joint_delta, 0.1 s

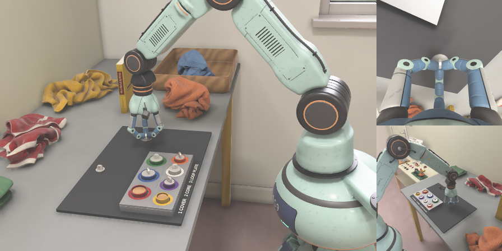R joints 36 29 99 7 45 -8, 402 -301 49, 0 0 -100, 85 -53 0, 2, tips 0 -9 133, 9 7 133, -6 4 131. Torso joints 279. Base. Camera 484 840 633, -17 -88 -44, -98 20 -3

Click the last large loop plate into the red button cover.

R462461526493510473498t500508494i489492491m506496495 B500500500
